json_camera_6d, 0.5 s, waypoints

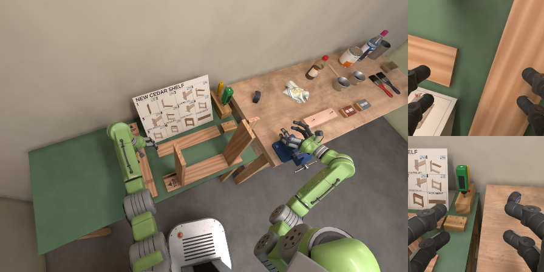R 401 -31 876, -55 -59 59, 83 -45 32, 64, tips 18 -40 147, 18 40 147, -18 40 146, -18 -40 147. L -310 86 984, 15 42 90, -79 59 -14, 101, tips 19 59 146, 18 -59 147, -18 -59 146, -18 59 147. Base. Camera 1035, 11 -43 -90
{"right": {"position": [0.401, -0.031, 0.876], "rotation": [-0.078, -0.670, -0.738, 0.835, -0.449, 0.319], "gripper": 0.064, "thumb": [0.018, -0.040, 0.147], "index": [0.018, 0.040, 0.147], "middle": [-0.018, 0.040, 0.146], "ring": [-0.018, -0.040, 0.147]}, "left": {"position": [-0.310, 0.086, 0.984], "rotation": [0.590, 0.689, -0.422, -0.793, 0.593, -0.140], "gripper": 0.101, "thumb": [0.019, 0.059, 0.146], "index": [0.018, -0.059, 0.147], "middle": [-0.018, -0.059, 0.146], "ring": [-0.018, 0.059, 0.147]}, "base": [0.000, 0.000, 0.000]}

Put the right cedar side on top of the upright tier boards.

{"right": {"position": [0.401, -0.031, 0.876], "rotation": [-0.080, -0.670, -0.738, 0.835, -0.450, 0.318], "gripper": 0.063, "thumb": [0.018, -0.040, 0.147], "index": [0.018, 0.040, 0.147], "middle": [-0.018, 0.041, 0.146], "ring": [-0.018, -0.040, 0.147]}, "left": {"position": [-0.356, 0.110, 0.973], "rotation": [0.381, 0.851, -0.362, -0.918, 0.302, -0.256], "gripper": 0.102, "thumb": [0.019, 0.059, 0.146], "index": [0.018, -0.059, 0.147], "middle": [-0.018, -0.058, 0.146], "ring": [-0.018, 0.058, 0.147]}, "base": [0.000, 0.000, 0.000]}
